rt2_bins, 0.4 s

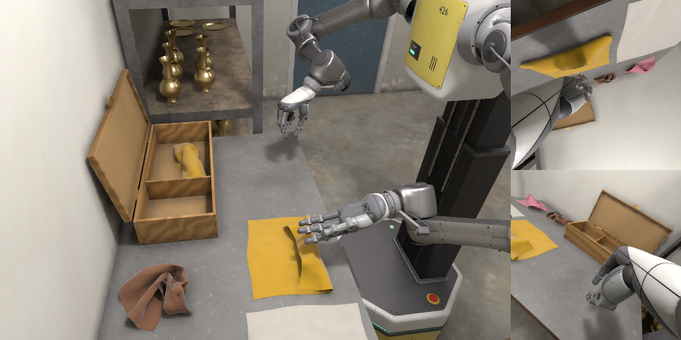R 482 -29 130, 9 19 -98, 97 21 13, 8, tips 16 33 134, 16 68 136, 7 47 80, -11 43 71. L 476 383 176, 79 27 55, -60 22 77, 32, tips 30 -104 101, 29 -155 105, 5 -150 123, -19 -156 105. Base. Camera 710 925 742, -9 -78 -61, -99 12 0

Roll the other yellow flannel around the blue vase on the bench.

0 128 128 128 128 128 128 236 128 128 128 128 128 128 128 128 128 128 128 128 124 109 122 177 128 116 177 128 128 128 128 128 128 128 128 128 128 128 128 128 128 128
